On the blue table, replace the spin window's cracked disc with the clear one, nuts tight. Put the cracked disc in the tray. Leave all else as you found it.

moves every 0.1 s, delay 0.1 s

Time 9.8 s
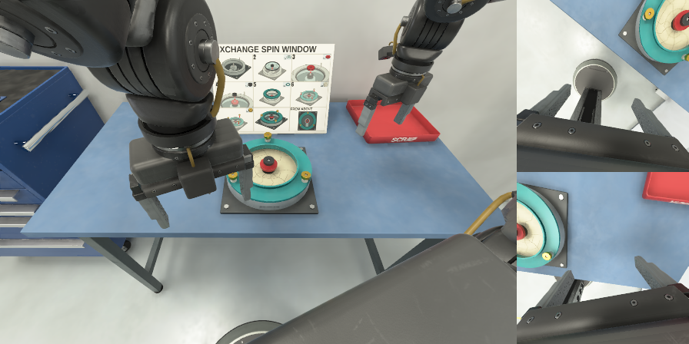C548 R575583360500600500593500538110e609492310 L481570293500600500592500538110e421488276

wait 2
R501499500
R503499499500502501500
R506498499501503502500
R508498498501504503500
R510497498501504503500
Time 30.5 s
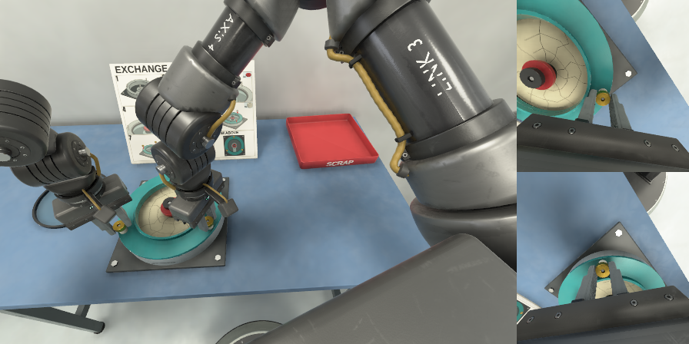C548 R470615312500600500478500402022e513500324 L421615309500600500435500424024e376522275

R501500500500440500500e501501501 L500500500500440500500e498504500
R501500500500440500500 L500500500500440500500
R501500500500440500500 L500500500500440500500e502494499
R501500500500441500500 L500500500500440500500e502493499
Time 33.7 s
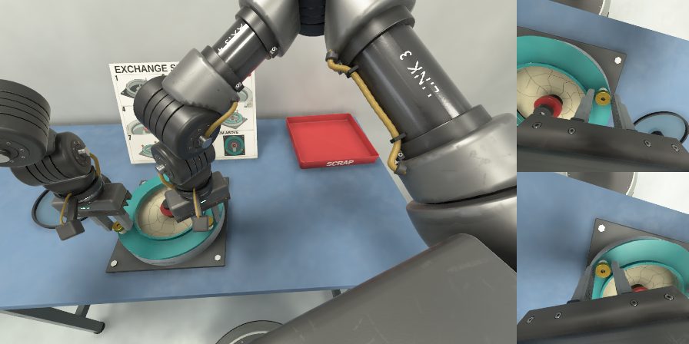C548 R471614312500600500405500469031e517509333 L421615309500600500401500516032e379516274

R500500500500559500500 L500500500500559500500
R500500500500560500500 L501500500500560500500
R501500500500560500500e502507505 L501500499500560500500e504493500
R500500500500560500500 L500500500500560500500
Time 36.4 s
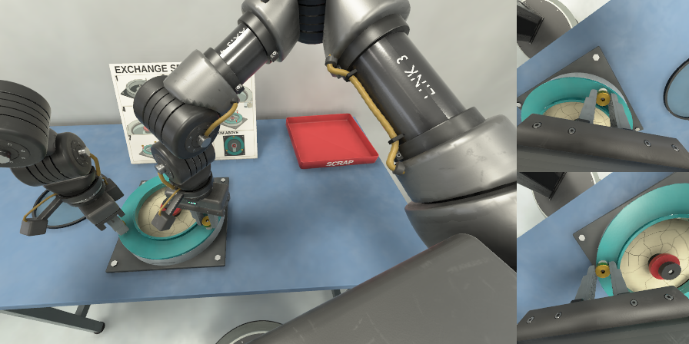C548 R471614312500600500400500501024e517510333 L421615309500600500412500547022e380515274

R500500500500441500500 L500500500500440500500
R500500500500441500500 L500500500500440500500e497504500
R500500500500441500500 L500500500500441500500
R500500500500440500500e498492493 L500500500500441500500
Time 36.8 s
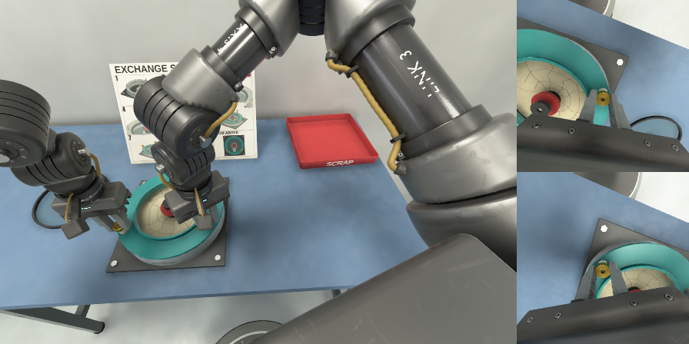C548 R471615312500600500432500427024e516507331 L421615309500600500406500466022e378517274

R500500500500440500500 L500500500500440500500
R500500500500440500500 L500500500500439500500e497504500
R500500500500440500500 L500500500500440500500
R500500500500439500500e498492494 L500500500500440500500
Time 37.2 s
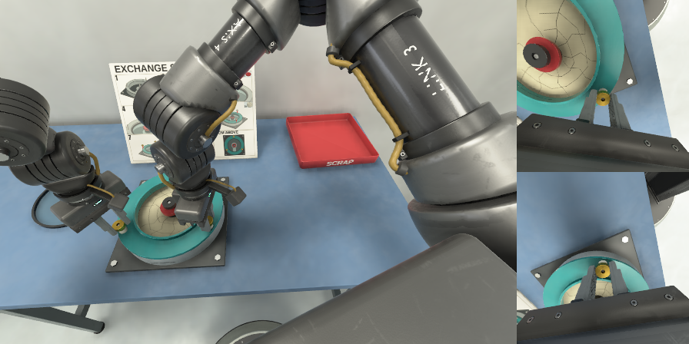C548 R471614312500600500509500400024e515504328 L421615309500600500462500407022e377520275

R500500500500440500500 L500500500500440500500
R500500500500441500500 L500500500500440500500e498504500
R500500500500441500500 L500500500500441500500
R500500500500440500500e497492492 L500500500500441500500
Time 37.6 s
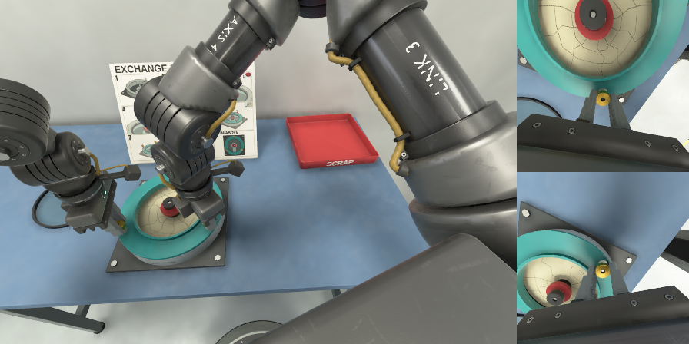C548 R471614312500600500580500440024e514501326 L421614309500600500544500410022e376522275

R500500500500441500500 L500500500500441500500
R500500500500440500500 L500499500500439500500
R500500500500444500510e497494493 L500499500500444500510e498503500
R500500500500464500508 L500500500500464500509
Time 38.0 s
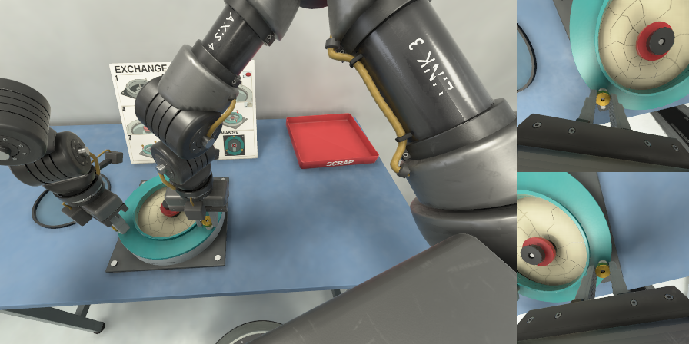C548 R471614312500600500598500519024e513499323 L421614309500600500596500472022e375524275

R500500500500485500500 L500500500500485500500
hold
R500499500500504500500 L500500500500504500500
R500499500500524500500 L500500500500524500500
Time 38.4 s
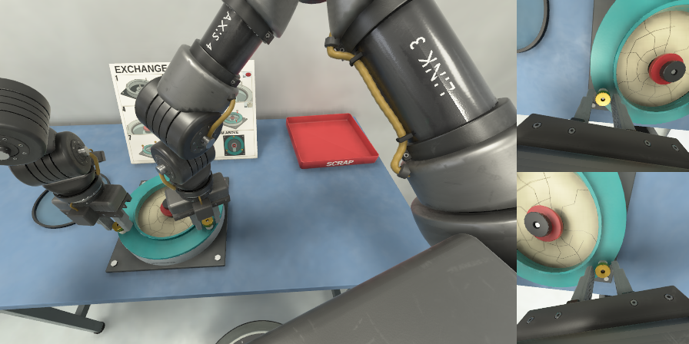C548 R471614312500600500591500541032e513498322 L421614309500600500600500494031e375524275

R500500500500545500500 L500499500500545500500
R500500501500557500500e503505507 L501499500500557500500e502493499
R500500500500559500500 L501500500500559500500
R501500500500560500500 L500500500500560500500
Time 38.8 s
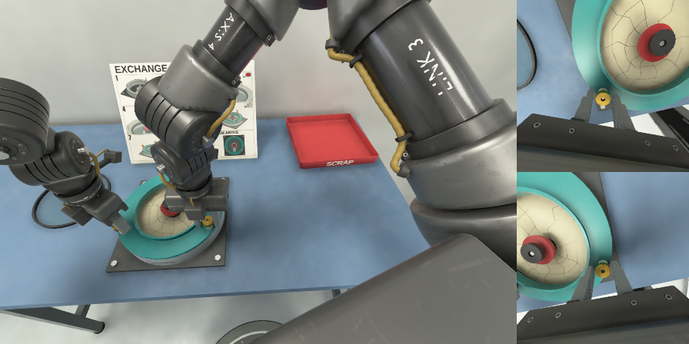C548 R470614312500600500598500480032e514500325 L421614309500600500578500437031e376522275

R501500499500560500500e503506506 L500500499500560500500e502494499
R500500500500560500500 L500500500500560500500
R500500500500560500500 L500500500500560500500
R500500500500559500500e502506506 L500500500500559500500e503493499
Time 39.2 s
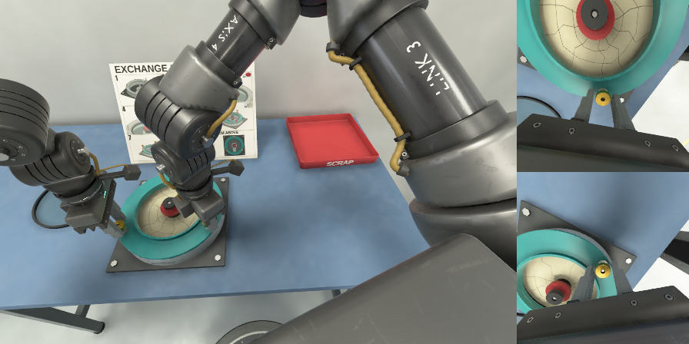C548 R471614312500600500550500413032e515503328 L421614309500600500505500400031e377521275

R500500500500559500500 L500499500501559500500
R500500500501559500500 L500499500501559500500
R500500499500560500500e502506505 L500500499500560500500
R500500500500560500500 L500500500500560500500
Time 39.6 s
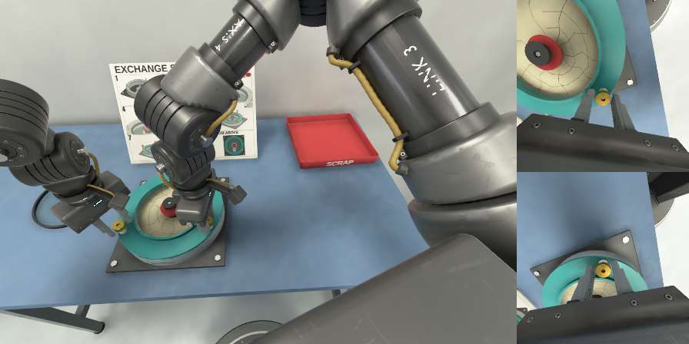C548 R471614312500600501470501405032e516506330 L421614309500600500429500429031e378518274

R500500500500560500500 L501500500500560500500e504492500
R501500500500560500500 L500500500500560500500
R500500499500559500500 L500499500500559500500
R500500500500560500500e501507504 L500500500500560500500e503494499
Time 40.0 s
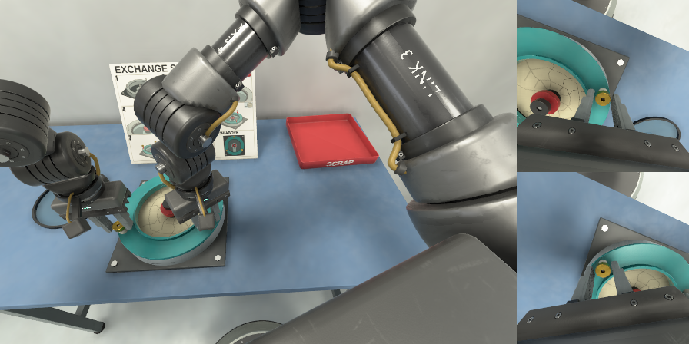C548 R471614312500600500409500458032e517509333 L421615309500600500400500505031e379516274

R500500500500560500500 L500500500501560500500
R500500500500560500500 L500500500501560500500
R501500500500560499500e501507504 L501499500500560500500e504493500
R500500500500559500500 L500500500500559500500
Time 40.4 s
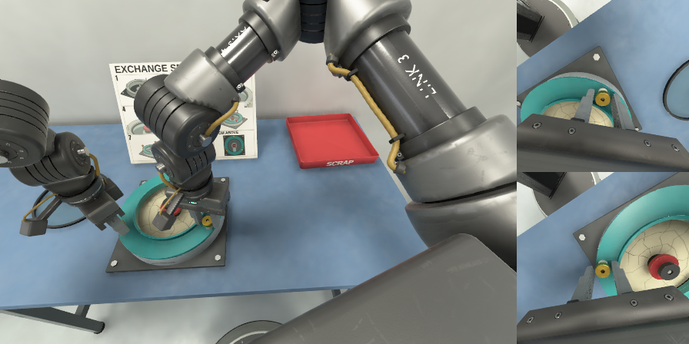C548 R471614312500600500408500540032e518512335 L421614309500600500437500578031e380513274

R500500500500556500500 L500500500500556500500
R500500499500536500500 L500500499500537500500
R500500500500515500500
hold
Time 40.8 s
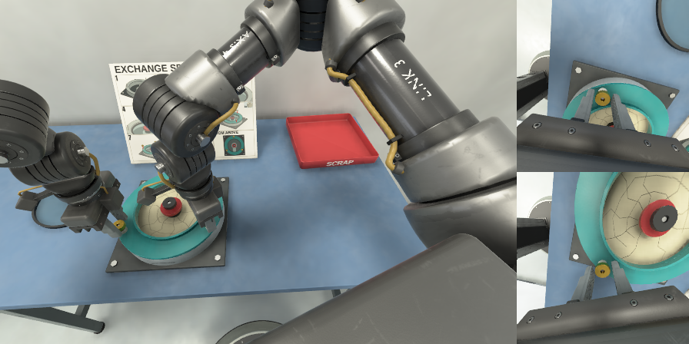C548 R471614312500600500450500586032e518514336 L421614309500600500496500600031e381512274

R500500500500500500468 L500500500500500500469
hold
hold
hold
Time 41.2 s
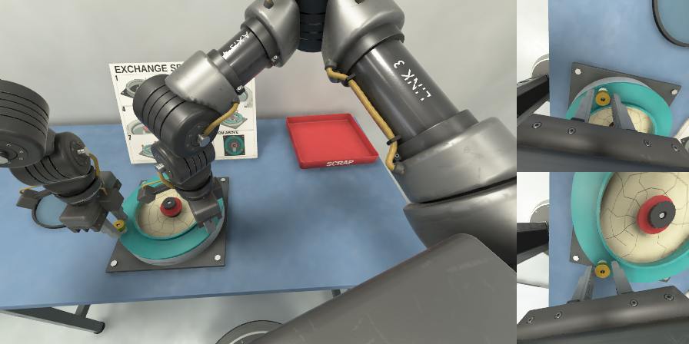C548 R471614312500600500450500587024e518514336 L421614309500600500496500600024e381512274

R500499500500496500500 L500500500500496500500
R500499500500476500500e499494496 L500500500500476500500e500500500
R500499500500455500500 L500500500500455500500
R500499500500443500500 L500500500500443500500
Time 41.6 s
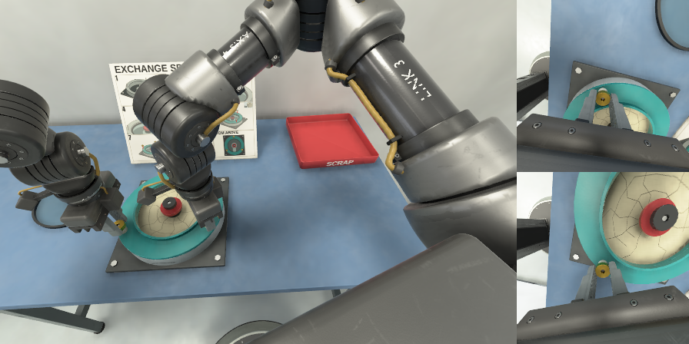C548 R471614312500600500433500575023e518512335 L421614309500600500475500597023e381512274

R500499500500441500500e498491494 L500500500500441500500e496505500
R500499500500440500500 L500500500500440500500
R500499500500441500500 L500500500500440500500
R500499500500440500500e498492494 L500500500500440500500e496505500
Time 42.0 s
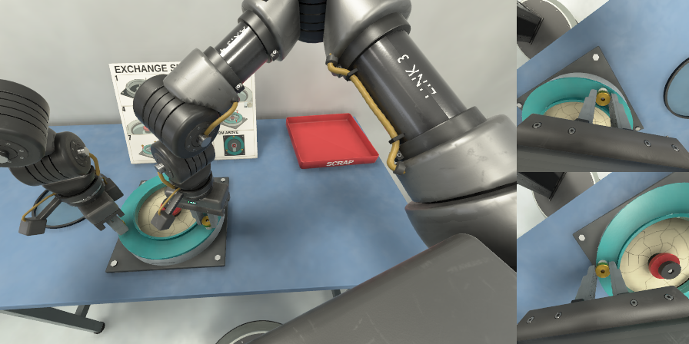C548 R471614312500600500400500501023e517510333 L421614309500600500412500547023e379515274

R500499500500440500500 L500500500500441500500
R500499500500440500500 L500500500500441500500
R500499500500440500500e498491493 L500500500500439499500e496505500
R500499500500441500500 L500500500500440499500
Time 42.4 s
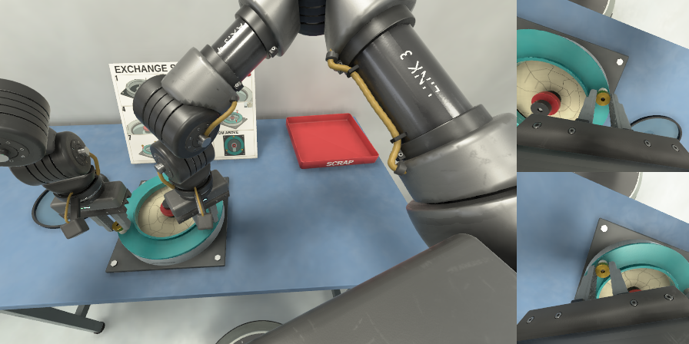C548 R471614312500600500432500426023e516507331 L421614309500600500406500466023e378517274

R500499500500440500500 L500500500500440500500
R500499500500440500500e499492494 L500500500500440500500
R501499500500441501500 L500500500500441500500
R501499500500441501500 L500500500500441500500e498504500
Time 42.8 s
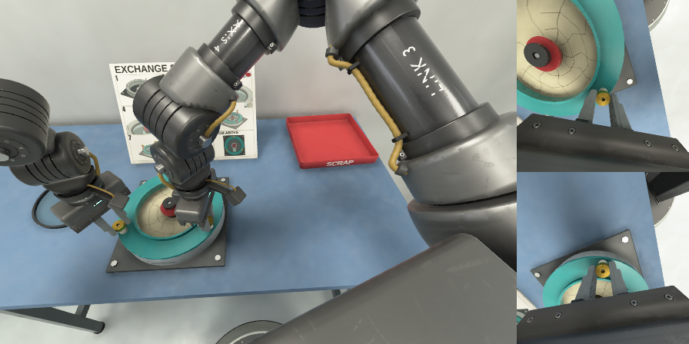C548 R470614312500600500510500400023e516504328 L421614309500600500463500407023e377520274

R501499500500441500500e497492493 L500500500500441500500
R500499500500441500500 L500500500500441500500
R500499500500440500500 L500500500500440500500
R500499500500440500500e496493491 L500500500500440500500e498505500
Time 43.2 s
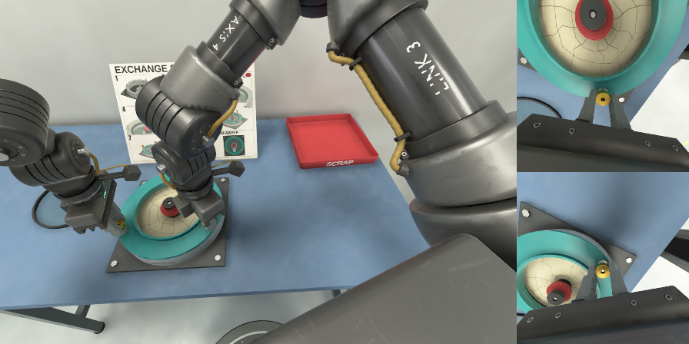C548 R471614312500600500580500440022e515501326 L421614309500600500544500410023e376522275

R500499500500441500500 L500500500500441500500
R500499500500441500500 L500500500500441500500
R500499500500444500500 L500500500500444500500e498504500
R500499500500463500500 L500500500500463500500
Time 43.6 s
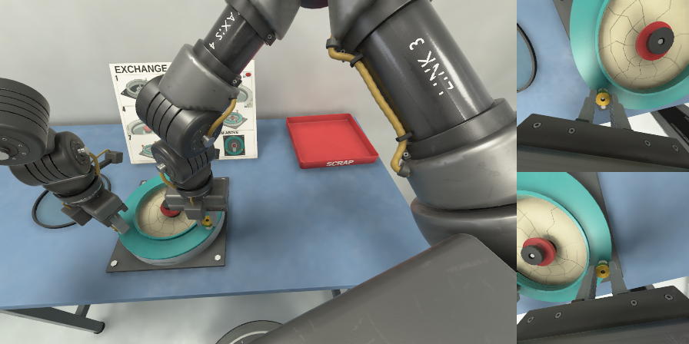C548 R471614312500600500598500519022e513499323 L421614309500600500596500471023e375524275

hold
hold
hold
hold
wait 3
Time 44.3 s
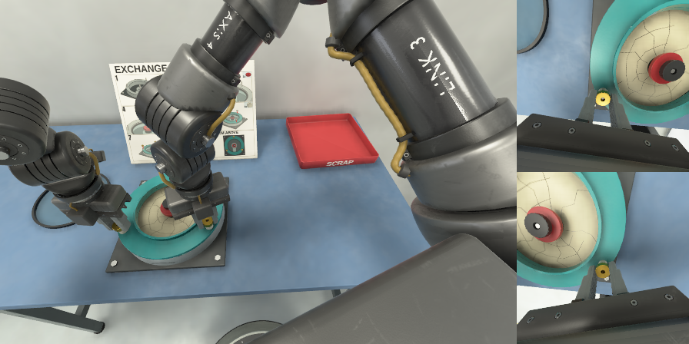C548 R471614312500600500592500540022e513498323 L421614309500600500600500493023e375524275

R501499500500500500510 L500500500500500500510
R501499500500500500509 L500500500500500500508
hold
R500499500
R500499500500512500500 L500500500500512500500
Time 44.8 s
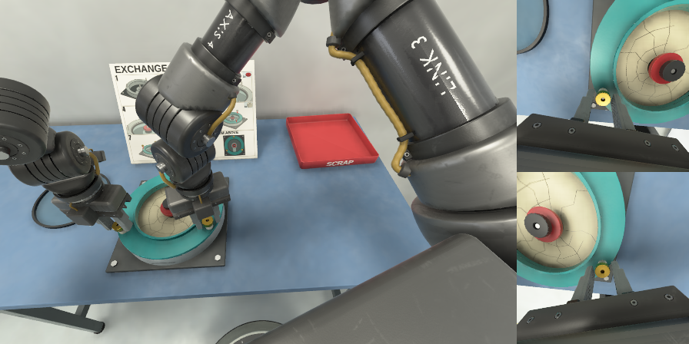C548 R471614312500600500592500540031e513498323 L421614309500600500600500493031e375524275

R500500500500534500500e501501502 L500500500500534500500
R500500500500552500500 L501499500500552500500
R500500499500560500500 L501499500500560500500e502493499
R500500499500560500500 L500500500500560500500
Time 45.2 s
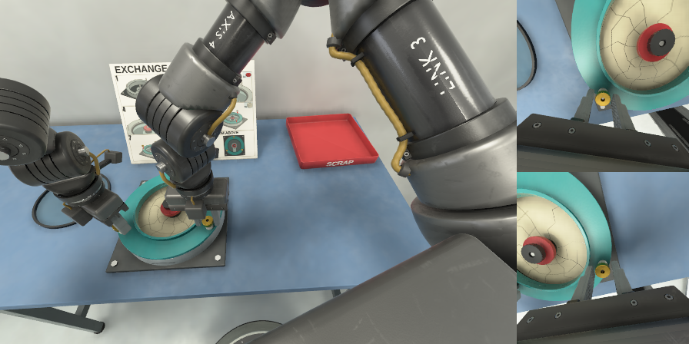C548 R471614312500600500598500480031e514500325 L421614309500600500578500437031e376523275

R500500500501560500500 L500500500500560500500
R500500500501559500500e502505505 L500500500500560500500e503494500
R500500500500559500500 L500500500500559500500
R500500500500559500500 L501499499500559500500
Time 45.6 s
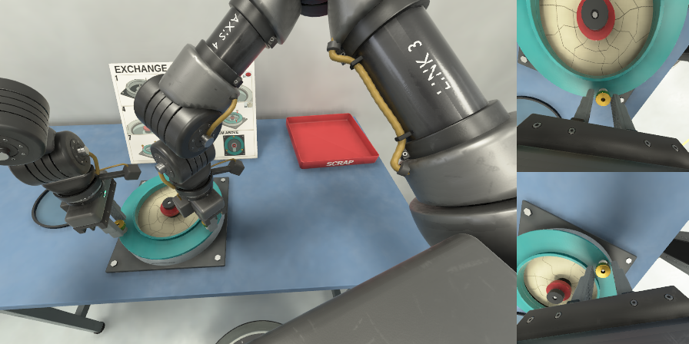C548 R471614312500600500552500414031e515502327 L421614309500600500506500400031e377520274

R500500500500561500500e502506506 L501499500500560500500e503493499
R500500500500560500500 L500500500501561500500
R500499500500560500500 L500500500501560500500
R500500500500560500500e502506505 L500500499500560500500e503494499
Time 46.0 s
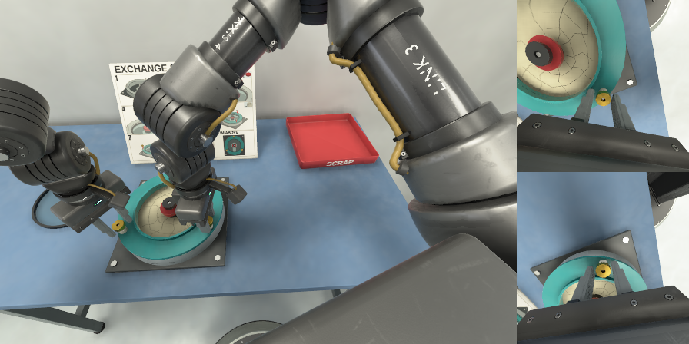C548 R471614312500600500470500405031e516505330 L421614309500600500429500429031e377518274

R500500499500560500500 L500499500500560500500
R501500500500560500500 L500499500500560500500
R501500500500560500500e502507506 L500500500500560500500e503494500
R500500500500560500500 L500500500500560500500
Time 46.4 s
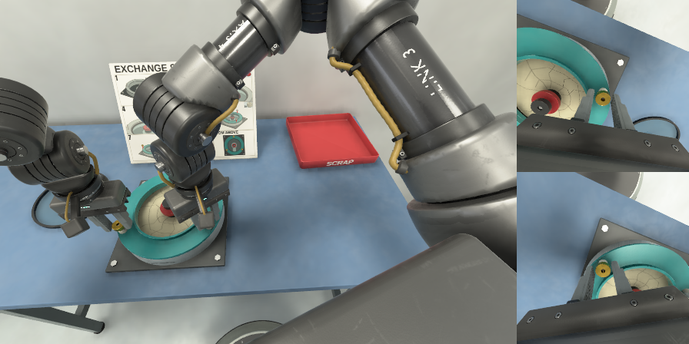C548 R471614312500600500409500458031e518508332 L421614309500600500400500505031e379516274

R500500500500560500500 L500500500500560500500
R500500500500560500500e501507504 L500500500500559500500e504493499
R500500500500559499500 L500500500500559500500
R500500499500560500500 L500499500500560500500
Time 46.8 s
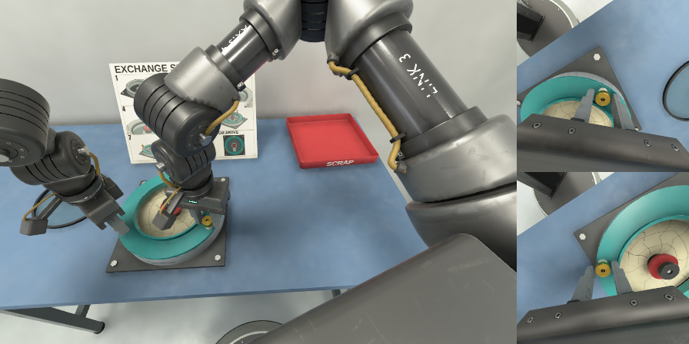C548 R471614312500600500408500540031e518511334 L421614309500600500437500577031e381513274

R500500499500560500500e501507505 L500499500500560500500
R500500500500560500500 L500500500500560499500
R500500500500560500500 L501500500500560499500e504493499
R500500500500559500500 L500500499500560500500
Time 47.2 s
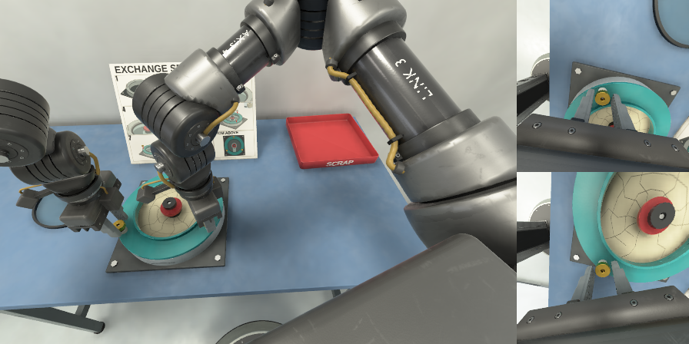C548 R471614312500600500469500595031e519514336 L421614309500600500516500599031e382511274

R500500500500559500500e501506503 L500500500501560500500
R501500500500547500500 L500500500500547500500
R500500500500526500500 L500500500500525500500
hold
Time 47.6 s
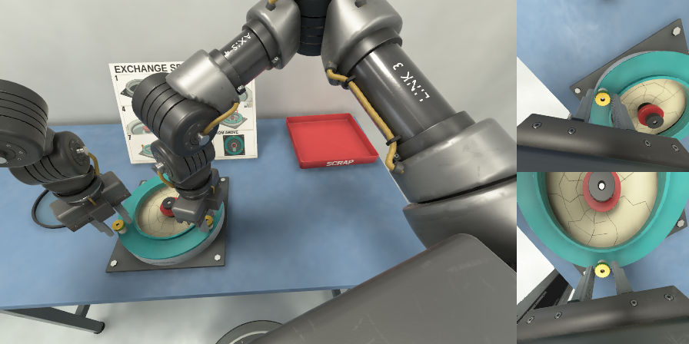C548 R471614312500600500531500595031e519516337 L421614309500600500571500570031e383509274

hold
R500499500500499500469 L500500500500500500469
hold
R500500500500500500500
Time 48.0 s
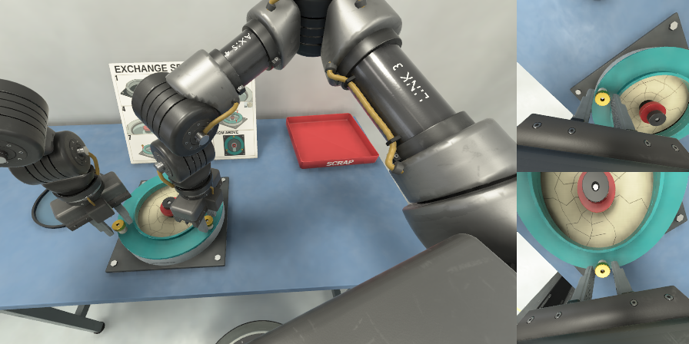C548 R471613312500600500531500595023e519516337 L421614309500600500572500570029e383509274

hold
hold
hold
R500500500500487500500 L501500500500487500500
R500500500500465500500 L501500500500465500500
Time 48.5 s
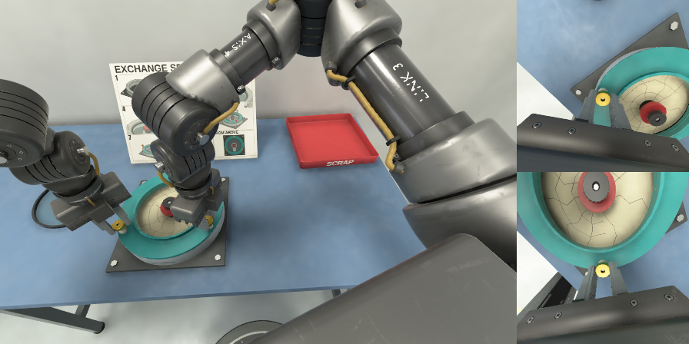C548 R471614312500600500530500595022e519516337 L421614309500600500571500570023e383509274

R500500500500448500500e499492496 L501500500500448500500e497503500
R501500500500442500500 L501500500500441500500
R501500500500440500500 L501500500500439500500
R501500500500440500500e498492495 L501500500500440500500
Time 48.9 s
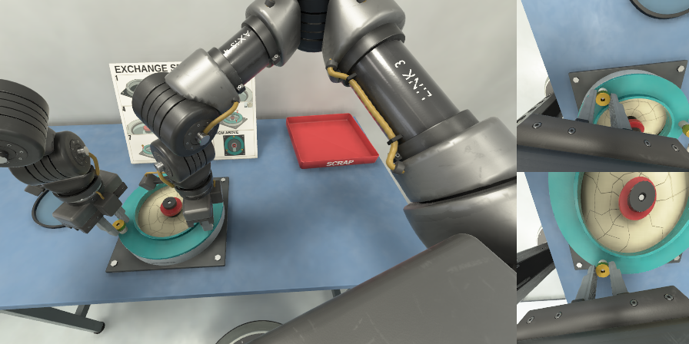C548 R471614312500600500461500592022e519513336 L421614309500600500507500600023e382512274

R501500500500440500500 L501500500500440500500
R500500500500441500500 L501500500500441500500e497504500
R500500500500440500500 L501500500500440500500
R500500500500440500500e498491494 L501500500500441500500
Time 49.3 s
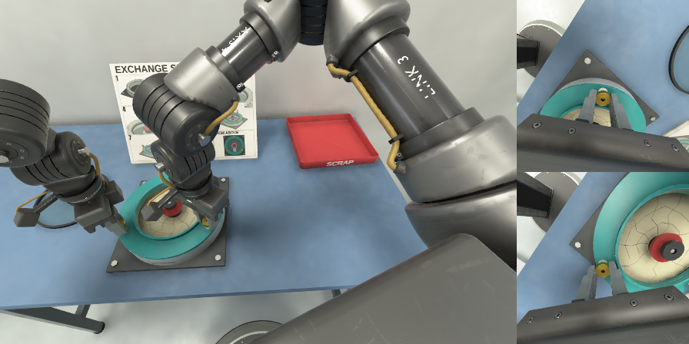C548 R471614312500600500405500532022e518510334 L421614309500600500431500572023e380514274

R500500500500441500500 L501500500500441499500
R500500500500440500500 L501500500500440499500e497505500
R500500500500441500500 L501500500500441500500
R500500500500440500500e498492494 L501500500500440500500
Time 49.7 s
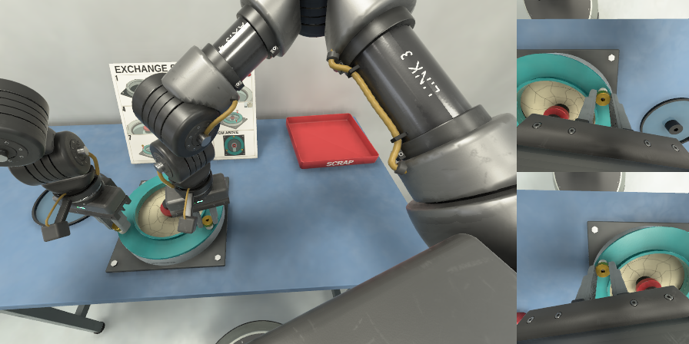C548 R471614312500600500413500451022e517507332 L421614309500600500400500497023e379516274

R500500500500440500500 L501500500500440499500
R500500500500440500500e497492493 L500500500500440499500
R500500500500441500500 L500500500500441500500
R500500500500441500500 L500500500500440500500e498504500
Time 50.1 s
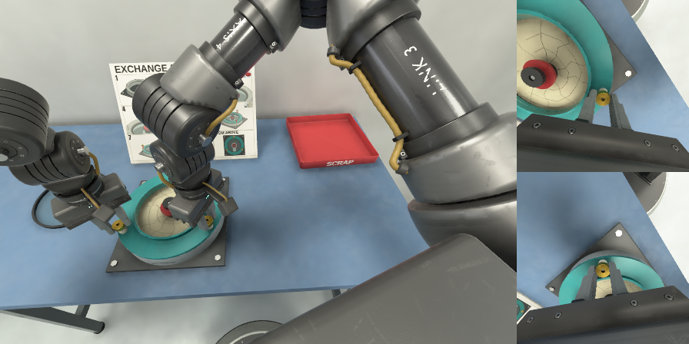C548 R471614312500600500478500402022e516504329 L421614309500600500435500424023e377519274

R500500500500440500500 L500500500500440499500
R500500500500440500500e497492493 L500500500500440500500
R500500500500440500500 L500500500500440500500
R500500500500440500500 L501500500500440500500
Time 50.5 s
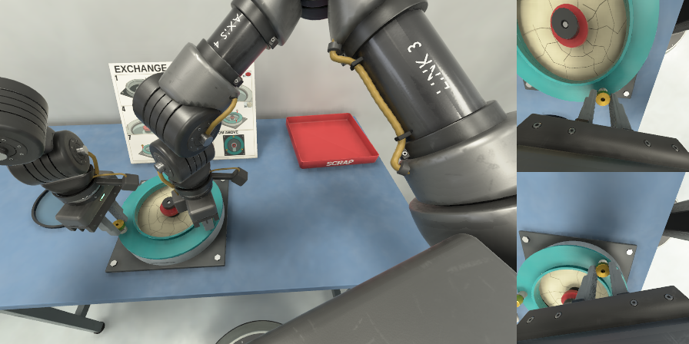C548 R471614312500600500557500418022e515502327 L421614309500600500513500401023e376521275

R501500500500439500500e498493493 L500499500500440500500e498504500
R501499500500440500500 L500498500500440500500
R500498500500440500500 L500498500500440500500
R500497500500441500500e498492491 L501498500500441499500e500498499
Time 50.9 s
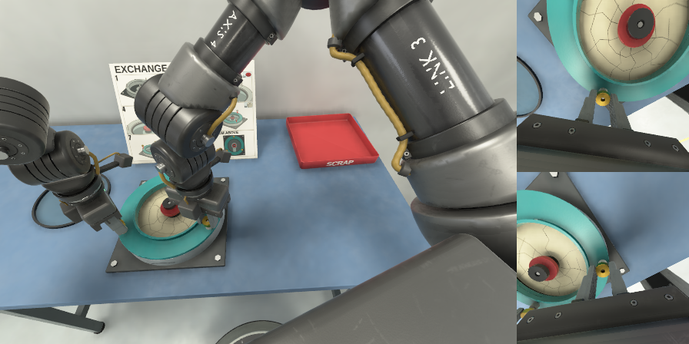C548 R471613312500600500599500488022e514499324 L421614309500600500583500444023e376523275

R500498500500452500500 L500498500500452500500e503489498
R501499500500475500500 L500498500500475500500
R501499500
hold
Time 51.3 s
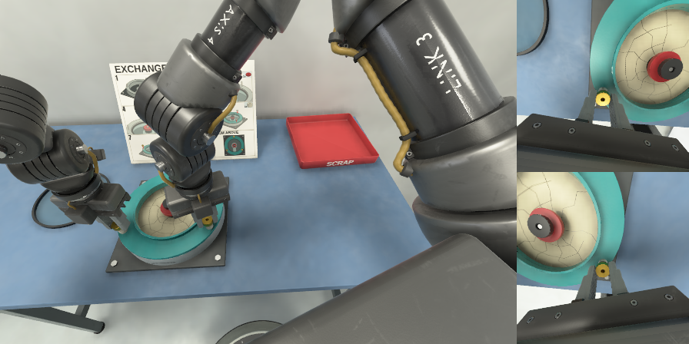C548 R471613312500600500591500541022e514497322 L421613309500600500600500494023e376520274

L500500500
R500499500 L500499499
R500494500 L500493499
R501488500500502500500 L499487500
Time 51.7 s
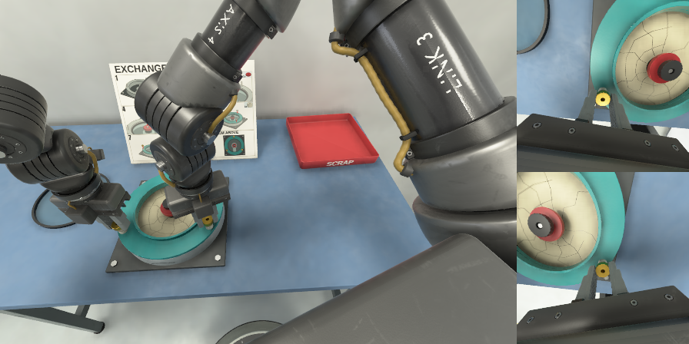C548 R471612312500600500591500541022e514496322 L421613309500600500600500494023e376520274

R509484501500509500500 L491484499500503500500
R519485504500519500500 L479486497500507500500
R529491506500529500500 L464493496500512500500e480495476
R535500508500537500500 L454502495500516500500e477500473
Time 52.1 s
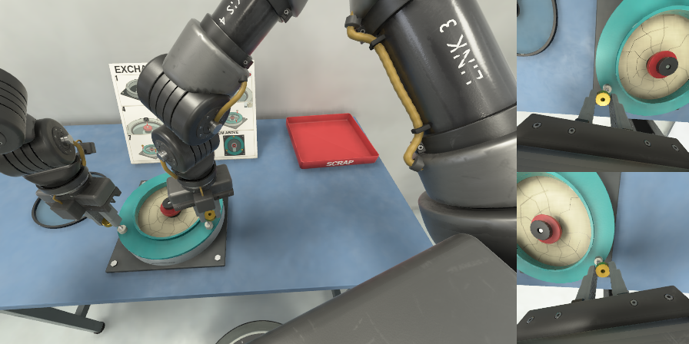C548 R475607313499600500597501524022e522493323 L415607308500600500599500487023e372517268

R535513508500540500500e526513523 L450515494500518500500
R530526506499541499500e517526529 L453525494500518501500
R520536504499539499500e504534528 L463534496500518501500
R512539503500536500500e498541527 L474537498500518501500
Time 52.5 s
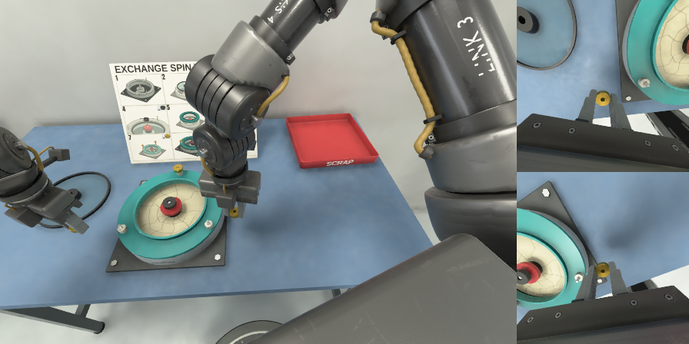C548 R489613316500600500595500468022e529501333 L396614306500600500593500463023e363522260

R506535501501525500500e495539522 L485534498500518500500
R502528500501513500500e493530514 L493527499500517500500
R500520500500505500500e492519506 L498520499501513500500
R500514499e495513504 L500514499501509500500
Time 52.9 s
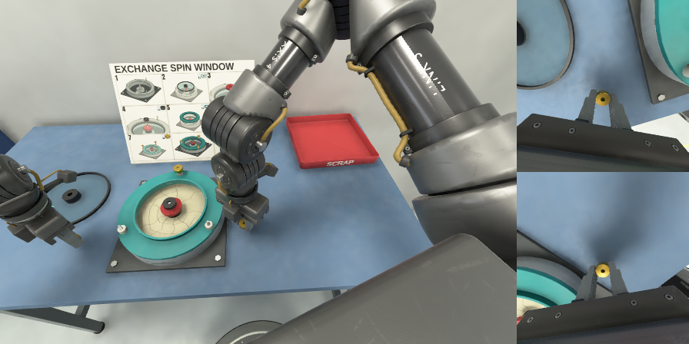C548 R491627316500600500581500441022e527514340 L391627306500600499581500441023e361530260

R500509499e498510504 L500509499
R501506500e501510505 L500506500500502500500
Re502507504 L500503501
hold
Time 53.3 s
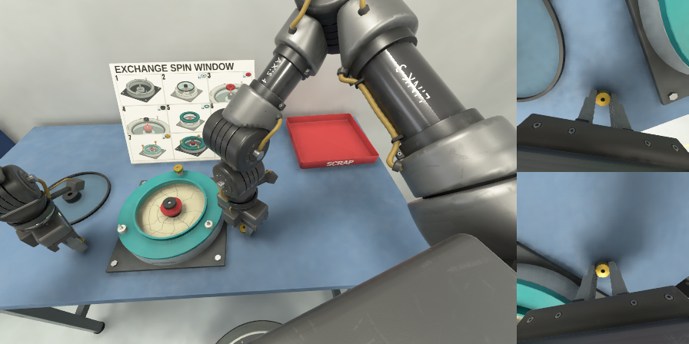C548 R491631316500600500581500441022e527518342 L390631306500600500577500437023e361531261

hold
hold
R500501500500500500512 L501500500500500500512
hold
hold
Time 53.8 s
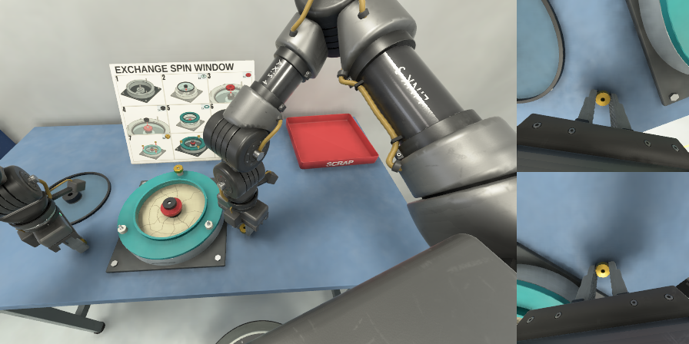C548 R491631316500600500581500441022e527518342 L390631306500600500577500437026e361532261

hold
hold
L500500500
R500495500 L500496500
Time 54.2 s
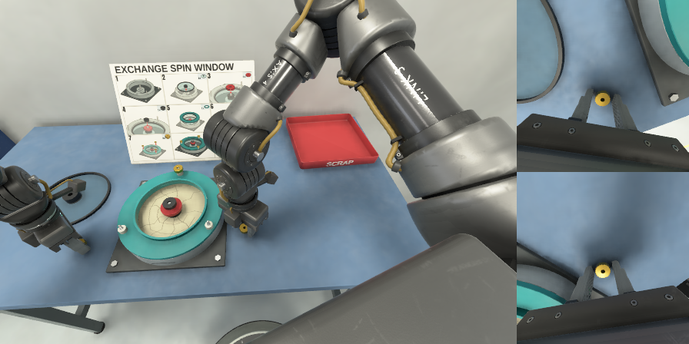C548 R491631316500600500581500441034e527518342 L391631306500600500577500437035e361532261

R500487500 L500488499
R499478500500506500500 L503475500500503500500
R499471499500515500500 L509463500500508500500
R497467499500530500500 L520457502500514500500
